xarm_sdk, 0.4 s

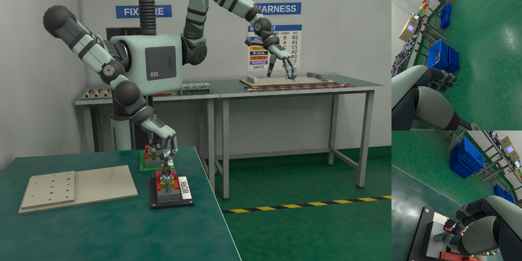R 524 -286 72, 0 0 -100, 86 51 -1, 5, tips 12 31 104, 21 49 105, 5 47 104, -9 36 47. L 481 290 236, 0 0 -100, -100 0 0, 81, tips 13 10 103, 18 -89 104, 3 -89 105, -11 -90 102. Base. Camera 1299 -837 416, -73 63 -27, 66 75 -3
right.set_servo_cartesian([524.5, -286.3, 72.2, -179.7, 0.0, 120.7])
right.set_gripper_position(48)
right.move_thumb(11.9, 30.8, 103.7)
right.move_index(20.6, 49.0, 104.5)
right.move_middle(5.0, 47.0, 103.9)
right.move_ring(-8.5, 36.1, 46.5)
left.set_servo_cartesian([480.7, 289.8, 235.8, 179.9, 0.0, -90.0])
left.set_gripper_position(850)
left.move_thumb(12.6, 10.3, 103.3)
left.move_index(17.7, -89.0, 104.3)
left.move_middle(3.4, -89.5, 105.3)
left.move_ring(-10.5, -90.1, 102.1)
base.move(0.0, 0.0, 0.0)

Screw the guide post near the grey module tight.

right.set_servo_cartesian([526.9, -288.6, 75.1, -179.9, 0.4, 120.3])
right.set_gripper_position(145)
right.move_thumb(11.9, 25.8, 104.6)
right.move_index(20.6, 53.0, 105.5)
right.move_middle(5.0, 52.0, 104.9)
right.move_ring(-8.6, 35.1, 51.7)
left.set_servo_cartesian([481.4, 288.9, 235.5, 180.0, 0.0, -90.0])
base.move(-0.1, 0.0, 0.0)
